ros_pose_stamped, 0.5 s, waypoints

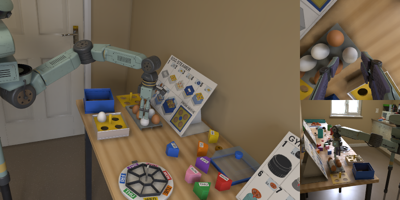R 734 -239 82, -1 0 -100, -77 -64 1, 50. Base. Camera 78 -1104 716, 55 70 -46, 82 -57 11
pose: {position: {x: 0.7337, y: -0.2392, z: 0.0825}, orientation: {x: 0.906, y: -0.423, z: -0.002, w: 0.002}}
gripper: {position: 0.0504}
base: {forward: 0.0000, left: 0.0000, turn_left: 0.000}

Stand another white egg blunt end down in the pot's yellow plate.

pose: {position: {x: 0.7342, y: -0.2403, z: 0.0479}, orientation: {x: 0.906, y: -0.423, z: -0.002, w: 0.003}}
